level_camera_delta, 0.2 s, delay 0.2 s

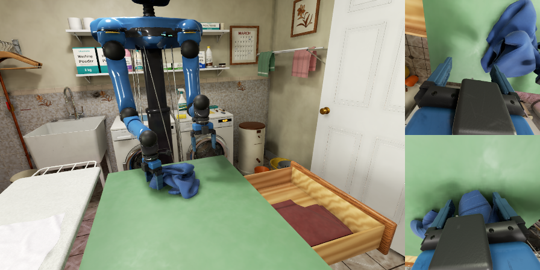R -252 519 853, 0 100 0, -69 0 73, 91. L -8 387 952, 2 100 -8, -96 0 -29, 92. Base. Camera 697, -1 32 95, 100 4 0

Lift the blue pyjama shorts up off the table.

R501503500500500500500 L500500500 B500500500
